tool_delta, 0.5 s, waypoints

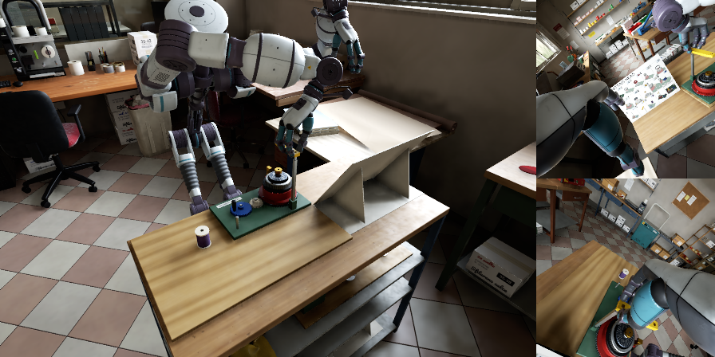R 84 475 869, -3 100 -1, -84 -3 -54, 17, tips 22 37 153, 30 74 155, 6 75 155. L 306 322 1308, 0 100 0, -49 0 87, 119, tips 21 14 152, 30 -130 154, 6 -130 154. Base. Camera 746, 0 56 83, 100 0 0

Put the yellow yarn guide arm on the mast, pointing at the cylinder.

R500500504500500500485t501513497i500493497m500494498 L500500500 B500500500
